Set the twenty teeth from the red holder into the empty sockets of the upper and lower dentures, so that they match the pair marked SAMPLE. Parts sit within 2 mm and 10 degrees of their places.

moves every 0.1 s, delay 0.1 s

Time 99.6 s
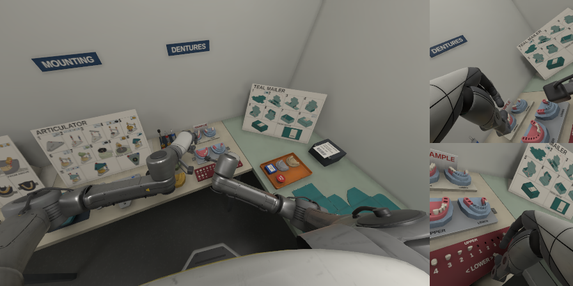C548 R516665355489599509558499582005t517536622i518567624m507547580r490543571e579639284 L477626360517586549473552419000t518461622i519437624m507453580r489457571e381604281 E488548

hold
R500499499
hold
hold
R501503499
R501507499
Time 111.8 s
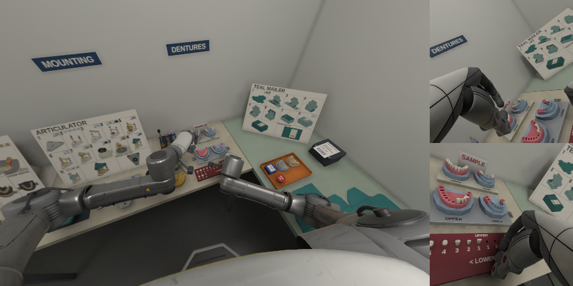C548 R514668356487599505525499597000t518539622i519562623m507547575r490544567e591633287 L477626360517586549472552419000t518461622i519437624m507453580r489457571e380604281 E488548

Rr500499503
Ri500502501m500500502r500499504
Rt500499501m500500502
Rm500500502
R500498499m499500502
Rm499500502
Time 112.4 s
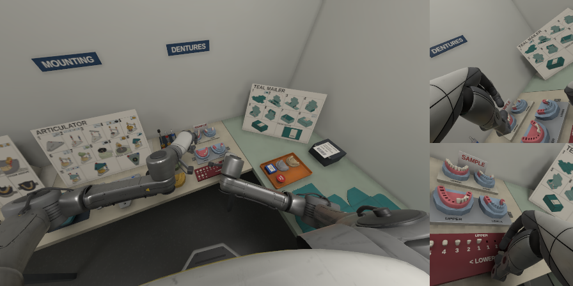C548 R514668356487599505525499597004t517536623i519565624m507547578r490543571e591634287 L477626360517585549472552419000t518461622i519437624m507453580r489457571e380604281 E488548

hold
hold
R502499499m500501501
R503500499
hold
hold
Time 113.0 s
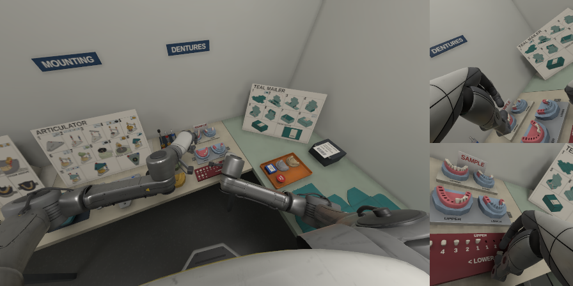C548 R515668356487599505525499597004t517536623i519566624m506547580r490543571e591633287 L477626360517585549472552419000t518461622i519437624m507453580r489457571e380604281 E488548

hold
R501500498
R501501498t501502500i500498500
Rt501506500i500495500
hold
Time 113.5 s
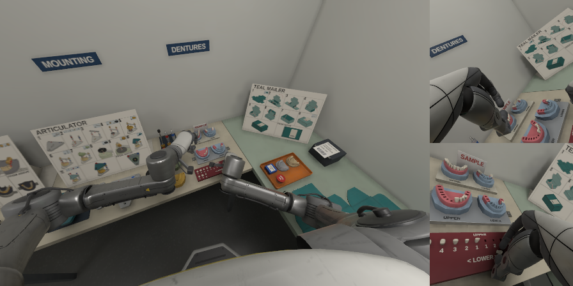C548 R515668356487599505525498597001t518538623i519564624m506547580r490543571e592633286 L477626360517585549472552419000t518461622i519437624m507453580r489457571e381604281 E488548

Rt501505500i500495500
Rt500501499i500499499
Rt500502499i500498499m500500498r500500499
Rt500503499i500497499m500500497r500501497
Rm500500497r500500497
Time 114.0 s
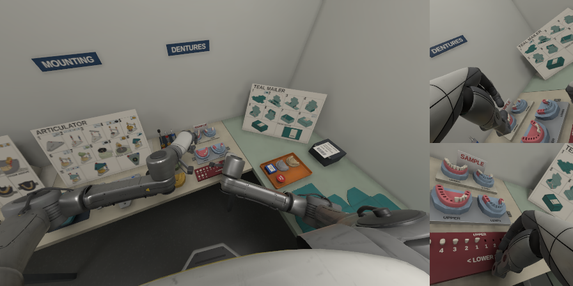C548 R515668356487599505525498597000t518541622i519562623m507547578r490544570e592633286 L477626360517586549473552419000t518461622i519437624m507453580r489457571e381604281 E488548

Rm500500497r500501497
hold
hold
hold
R500499499
R500497499
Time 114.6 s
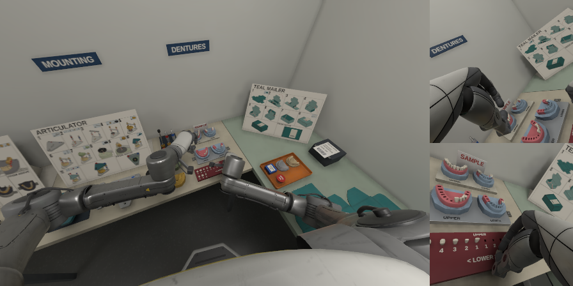C548 R515668356487599505525498597000t518541623i519562624m507547576r490545567e592633286 L477626360517585549472552419000t518461622i519437624m507453580r489457571e380604281 E488548

R500496499
R500496499
Rt500503499m500500499
R500499499t500503499
Rt500503499
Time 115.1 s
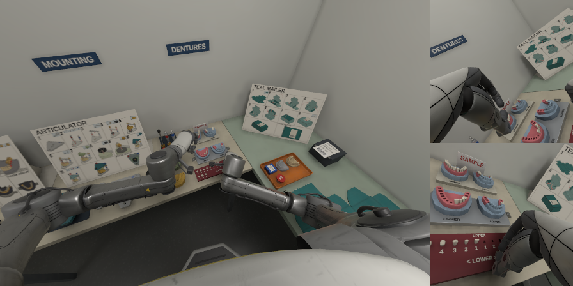C548 R515667356487599505525499597000t518542622i519561624m507547575r490545567e591633286 L477626360517585549472552419000t518461622i519437624m507453580r489457571e380604281 E488548

R500499499501500500500t500503499
R500499499503497496500
R501498498506493491500e504494510
R501497498510487484500
R501497498513482478500
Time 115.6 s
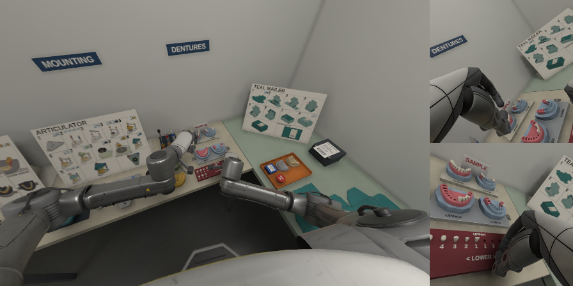C548 R516667356499599513515488598000t518542623i519561624m507547575r490545567e593631290 L477626360517586549472552419000t518461622i519437624m507453580r489457571e380604281 E488548

R500498497514480475500
R501499496514480474500e504487518
R502500497514480474500e505487518
R502500497515480475500
R502501496514480475500
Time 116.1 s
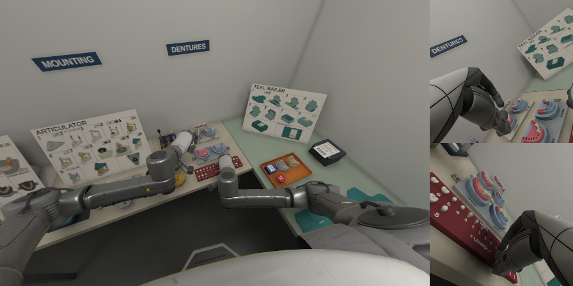C548 R518666356534583544468466588000t518542623i519561624m507547575r490545567e596625298 L477626360517586549472552419000t518461622i519437624m507453580r489457571e381604281 E488548

R501501496514480475500e505486515
R502502497514480475500e505485516
R502502497514480475500
R503503497514480475500
R503503497514481476500e506485514
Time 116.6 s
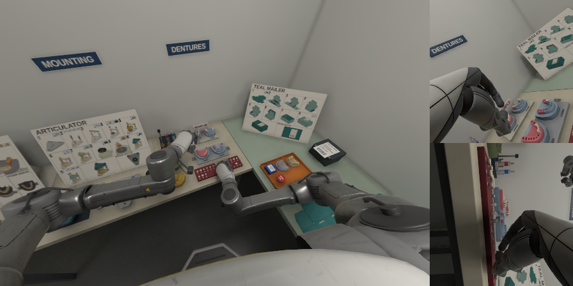C548 R519665356543548577424473560000t518542623i519561624m507547575r490545567e599619304 L477626360517586549473552419000t518461622i519437624m507453580r489457571e380604281 E488548

R503503498510485481500
R502502499507490488500
R501501499503495494500
hold
hold
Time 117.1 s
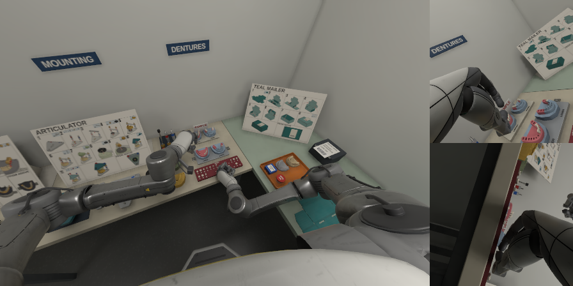C548 R520666356538530588411484543000t518542623i519561624m507547575r490545567e600615308 L477626360517586549472552419000t518461622i519437624m507453580r489457571e380604281 E488548

R500500499
R500501499
R499501499
R499501499t499502499
R500500499t500501500i500499500
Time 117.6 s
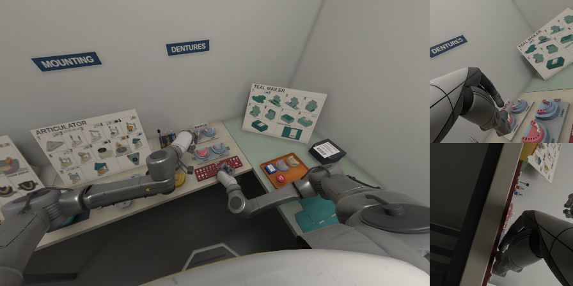C548 R519667356538530588411484544000t518542623i519561624m507547575r490545567e600615307 L477626360517586549472552419000t518461622i519437624m507453580r489457571e380604281 E488548

Rt500499500i500501500
hold
Rt500499500i500501500
Rt500498500i500502500
Rt499496500i499503500
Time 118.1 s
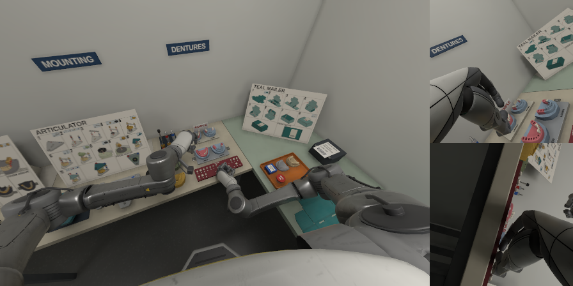C548 R520667356538530588411484544000t518541623i519562624m507547575r490545567e600615307 L477626360517586549472552419000t518461622i519437624m507453580r489457571e380604281 E488548

Rt499492500i499505500m500500502r500500501
Rt499492500i500503500r500499503
Ri500501500m500499503r500499503
Rm500500502r500499503
Rm500500502
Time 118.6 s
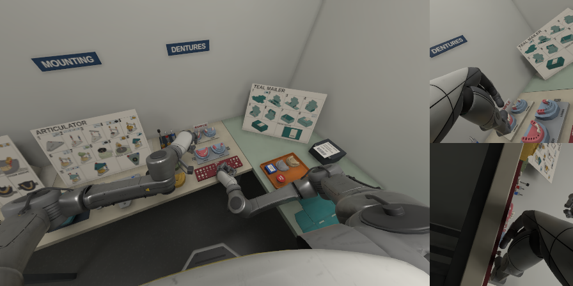C548 R520667356538530588411484544008t517533622i519567624m507546578r490543570e600615307 L477626360517586549472552419000t518461622i519437624m507453580r489457571e380604281 E488548

Rm500500502
Rm500500502
Rt500501500
hold
Rt501502500
hold
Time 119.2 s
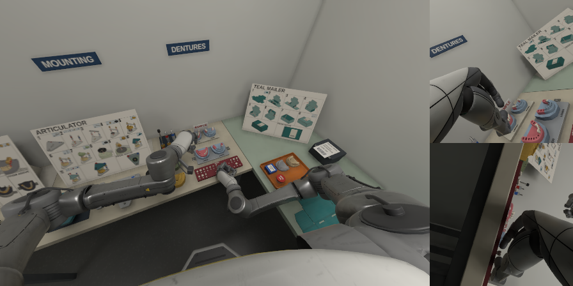C548 R520667356538530588411484544007t517533622i518567624m507547580r490543571e600615307 L477626360517586549472552419000t518461622i519437624m507453580r489457571e380604281 E488548

Rt501502500
R499498498
R498497495
R497495492
R497491492
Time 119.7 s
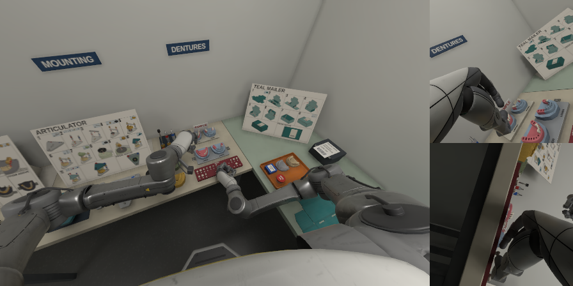C548 R519666354538530588411484544005t517535622i518567624m507547580r490543571e600616307 L477626360517586549472552419000t518461622i519437624m507453580r489457571e380604281 E488548

R497487493
R498487495499500500500t500501500i500499500e502494505
R500489497495498501500
R500490500489497502500
R501488501482495503500
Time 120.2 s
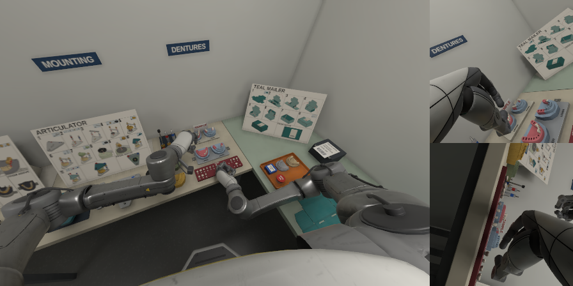C548 R518661353535538586411486543004t517536622i519566624m507547580r490543571e603612309 L477626360517586549472552419000t518461622i519437624m507453580r489457571e380604281 E488548

R501487501478493504500
R501489500476492505500e523462514
R501492501474492506500e521459514
R501495502472492506500e520455515
R501497503471491506500e517452515
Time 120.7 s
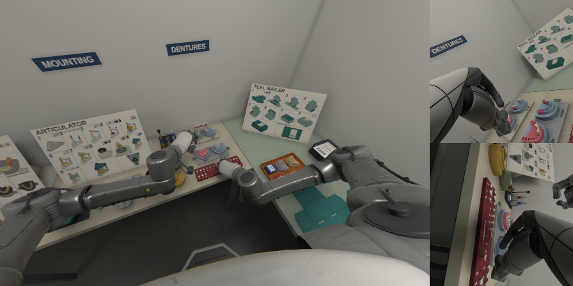C548 R518658353520574564406496534004t517536622i519566624m507547580r490543571e614592315 L477626360517585549472552419000t518461622i519437624m507453580r489457571e380604281 E488548

R502498505470491506500
R503498506470491506500
R503499507469491506500
R503500508469491506500
R503501509471492506500
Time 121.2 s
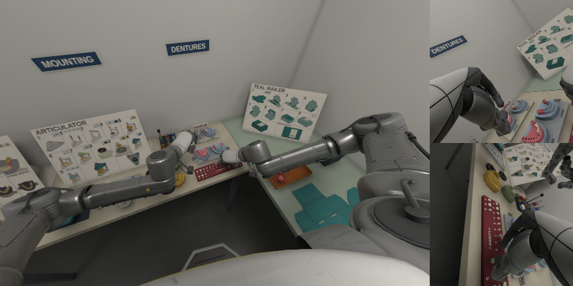C548 R518659354503598518402500518004t517536622i519566624m507547580r490543571e616566325 L477626360516585549472552419000t518461622i519437624m507453580r489457571e380604281 E488548

R502501509474493505500
R502501508480495504500
R503499508487497502500
R503499504
R502499502498499499500
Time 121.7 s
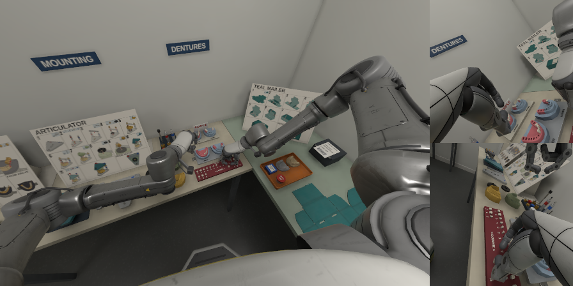C548 R520660356496599487401497511004t517536622i519566624m507547580r490543571e596542339 L477626360517585549473552419000t518461622i519437624m507453580r489457571e381604280 E488548

R501500499
hold
R499500498500502499500
R499500498500507499500
R500499498500513500500
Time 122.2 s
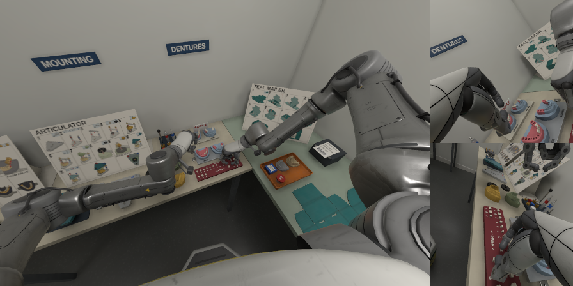C548 R520660356496599486401498514004t517536622i519566624m507547580r490543571e597543338 L477626360517586549473552419000t518461622i519437624m507453580r489457571e381604280 E488548

R501499498500518500500
R502498499500521500500
R503498501501519500500
R502499501501515500500
R500499500501508500500
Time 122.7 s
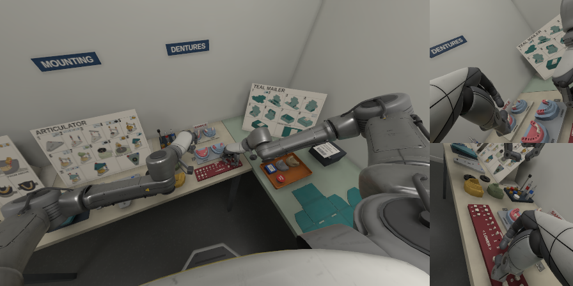C548 R520659356493599487411499545004t517536622i519566624m507547580r490543571e615564325 L477625360516586549472552419000t518461622i519437624m507453580r489457571e380604281 E488548

hold
hold
hold
hold
Re502512495
Re505521490
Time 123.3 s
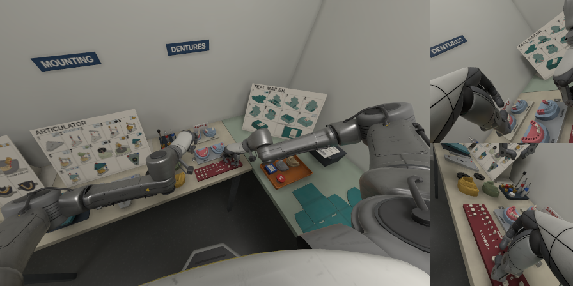C548 R520659357492599488411499547004t517536622i519566624m507547580r490543571e618567323 L477626360517586549472552419000t518461622i519437624m507453580r489457571e380604281 E488548

Re507524487
Re506527486
Re505530484
Re503532483
Re501533482
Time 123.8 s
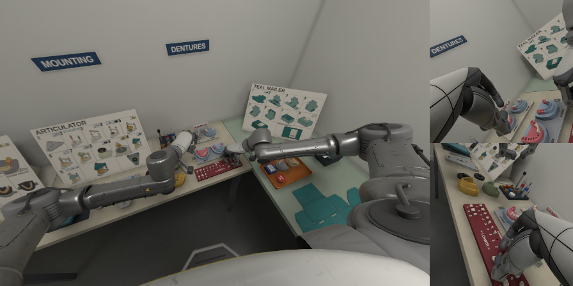C548 R520659356492599488411499546004t517536622i519566624m507547580r490543571e621581314 L477626360517586549472552419000t518461622i519437624m507453580r489457571e380604281 E488548

Re499535481
Re498527486
R500500499
hold
hold
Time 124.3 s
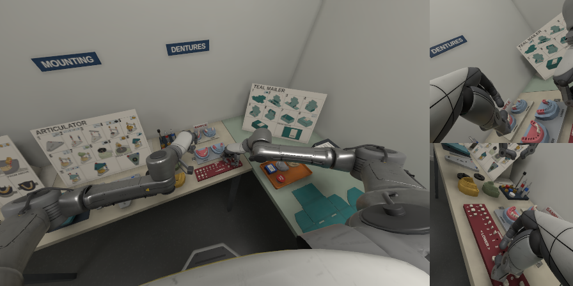C548 R520660357492599488411499546004t517536622i519566624m507547580r490543571e621592308 L477626360517586549472552419000t518461622i519437624m507453580r489457571e380604281 E488548

hold
R499500499500496500500
R499502499500490500500
R498504500501484500500
R498507500500479500500
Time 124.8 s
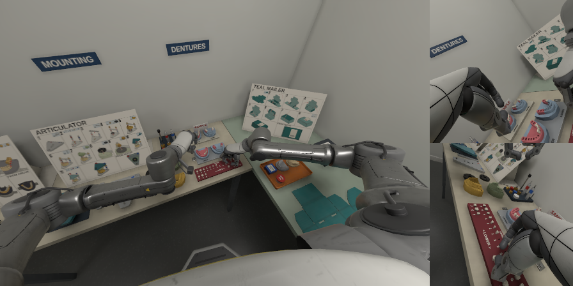C548 R520661357494599488406499534004t517536622i519566624m507547580r490543571e619588312 L477626360516586549472552419000t518461622i519437624m507453580r489457571e380604281 E488548

R498507500500477500500
R498506499500477500500
R498504499500481501500
R498502498500486501500
R499501498500493500500
